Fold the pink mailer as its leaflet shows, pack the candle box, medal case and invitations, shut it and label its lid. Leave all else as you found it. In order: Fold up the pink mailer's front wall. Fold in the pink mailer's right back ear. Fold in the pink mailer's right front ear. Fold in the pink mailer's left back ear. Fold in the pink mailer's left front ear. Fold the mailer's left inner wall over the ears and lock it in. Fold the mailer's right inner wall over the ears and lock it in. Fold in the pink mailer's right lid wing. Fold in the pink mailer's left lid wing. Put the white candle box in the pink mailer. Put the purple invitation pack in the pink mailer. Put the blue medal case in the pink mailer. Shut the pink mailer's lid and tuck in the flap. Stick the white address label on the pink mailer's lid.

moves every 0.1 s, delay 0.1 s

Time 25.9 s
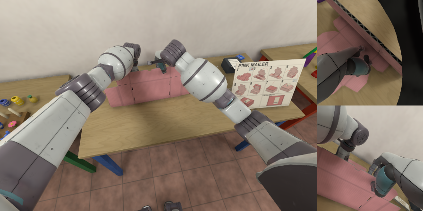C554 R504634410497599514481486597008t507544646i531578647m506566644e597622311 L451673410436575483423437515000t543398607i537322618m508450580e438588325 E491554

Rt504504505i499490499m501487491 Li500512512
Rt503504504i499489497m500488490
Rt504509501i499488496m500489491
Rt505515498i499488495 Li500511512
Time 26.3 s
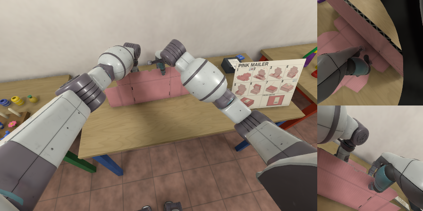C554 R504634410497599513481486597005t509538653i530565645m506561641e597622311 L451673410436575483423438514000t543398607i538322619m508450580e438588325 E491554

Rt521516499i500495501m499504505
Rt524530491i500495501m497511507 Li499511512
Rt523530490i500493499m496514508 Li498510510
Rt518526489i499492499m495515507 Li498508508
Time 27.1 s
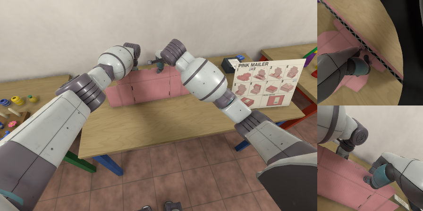C554 R504633411497599514480486597001t538553651i530572654m504578652e597622311 L450673410436575483423437514000t543398607i538321617m508450580e438588325 E491554

R498503501 Li498511512
Rt498514494i502497500m501494497 Li499510511
Rt494515494i502495500m502491496 Li499508510
Rt493515494i502493499m502488494 Li500509510
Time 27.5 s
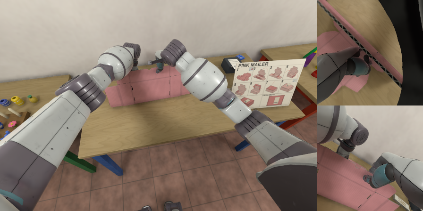C554 R504633410497599514480486597000t539556650i530574656m505576652e597622311 L451673410436575483423437514000t543398607i537322618m508450580e438588325 E491554

Rt494514494i501490497m501485492 Li500510511
Rt494514494i500490496 Li500509510
Ri498492497m500485492 Li500508508
Rt494515494i496493497m501485492 Li499506507
Ri496492497 Li499505506
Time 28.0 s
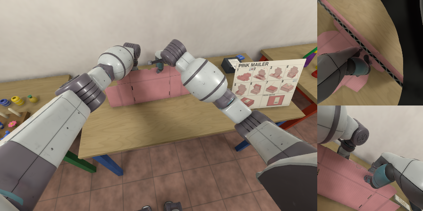C554 R504634410497599513480486597000t535556650i532573655m505575651e597622311 L451673410436575483423437514000t543398607i538321618m508450580e438588325 E491554

Ri497491496 Li499507507
Rt495515494 Li499506506
Li498506507
Li498511512
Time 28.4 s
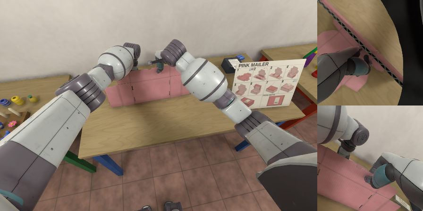C554 R504634410496599513479486597000t534556650i527573655m504575651e598622311 L450673410435574483424437514000t543398607i538320616m508450580e438588325 E491554

hold
Li498512513
Li498512513
Li498512513
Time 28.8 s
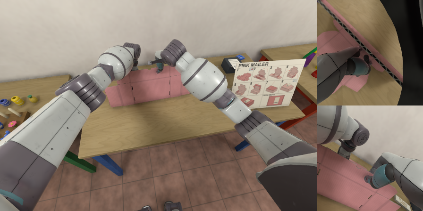C554 R503634410496599513479486597000t534556650i526573655m504575651e598622311 L451673410436575483423437514000t543398607i538321617m508450580e438588325 E491554

Li498512513
L495507498i498513513
L491493502500500509500i498512512
L486475507500499509500
L486457511502498508500i500502502
L489447513503498505500t500500499i501493493e484476506
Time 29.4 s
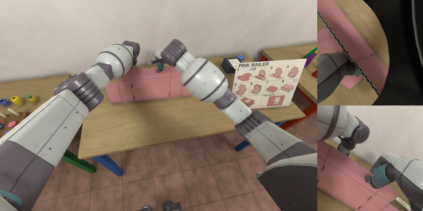C554 R504633410496599513480486597000t534557650i526573655m505572649e598622310 L448668411433572482426434514000t543398607i536333629m508450580e436587325 E491554

L487446512504499503500t500502500i502491491e481475506
L486444513505500502500t500505503i501493493e479476504
L482443509506498500500t500507504e468480499
L480444502507495497500t500507504i500499498
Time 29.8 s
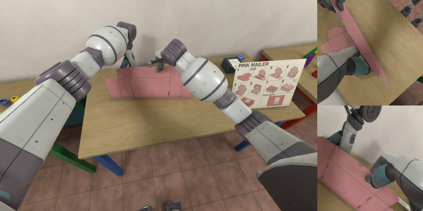C554 R504633410496599514480486597000t534557650i526573654m505571649e598622311 L442644417430570485429430508000t542400608i537324621m508450580e428577328 E491554

L475445492508492493500t500504501
L472447483509489491500t500499497
L473455471510487489500t500494492i501499500
R500505502499501499500 L478465459510485487500t500493494i503502503
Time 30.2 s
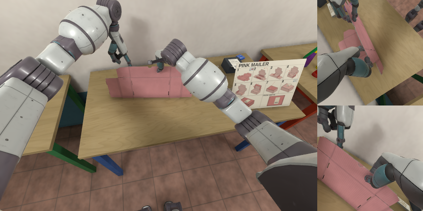C554 R504633410496599514480486597000t534557650i526573654m505571649e598622310 L433620415437577487424436491000t542406610i536323619m508450580e406573322 E491554

R498507512492500497500 L486482447509484486500t500495497i505502503e437526451
R495511523484500496500 L493497440508484486500t500497501i501500501
R493515530480499495500 L497507437508484487500i499499499
R493516533481499495500 L498509437508483487500i498499498
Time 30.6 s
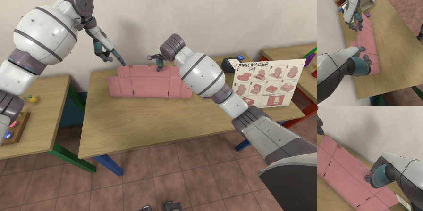C554 R503635415498600503479497598000t534558649i526574654m505569649e593619317 L427610395455589489418454465000t542399605i540324621m508450580e380582303 E491554

R493516536484500495500t490513494i503496500m500508503 L499507436508483486500t500500501i499496495
R492520536486501496500t489513494i503493499m501513505 L499506438507485487500
R492524535488500496500i503490498m502515505 L499505460504490492500
R493526533490500497500t491512494i503487497m501506502 L500504485500496496500
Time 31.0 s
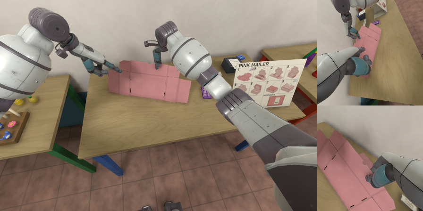C554 R500641427504597476478524595000t531561649i528577656m505575651e576608330 L428612368474596493423475442000t542399606i538321618m508450580e362594274 E491554

R496520522494500498500t492512495i502486497m499496499
R500511510t494512494m499491497
hold
Rt500512494m500490496
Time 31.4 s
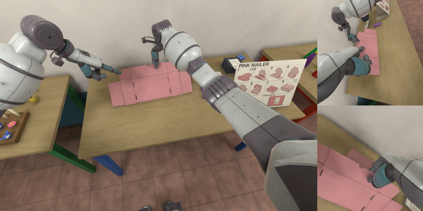C554 R498648436507593465479536591000t524560649i531577657m505579653e564601336 L428613364478597492424478439000t542399607i538320616m508450580e360595269 E491554

Rm500485493
Rt501513494i499488497m500485492
Rm501485492 L499503502
Rm502485492 L499503502
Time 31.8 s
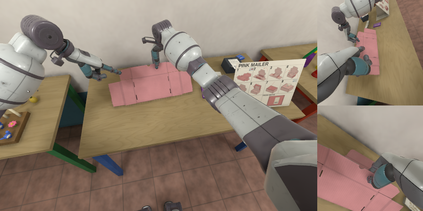C554 R498647436507594466479535591000t524559649i531575657m504577652e564601337 L428613365478597492424478439000t542399607i538320616m508450580e360595270 E491554

Ri500490497m503485492
L500501500
hold
hold
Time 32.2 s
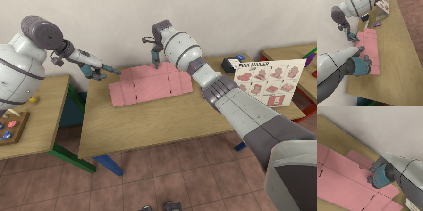C554 R498647436507594466479535591000t525559649i531575656m505577652e564601337 L428613365478597492424478439000t542399607i538320616m508450580e360595269 E491554

R504492485507499501500 L500508492502497497500t492543538i494548534m500494544
R507481469513498502500e547527476 L501516482503495494500t487582547i492570538m498453574
R511476458517498503500 L501520474503493492500t483573537m498445564
R512474453520499504500 L501519473504493492500t488546512i497535507
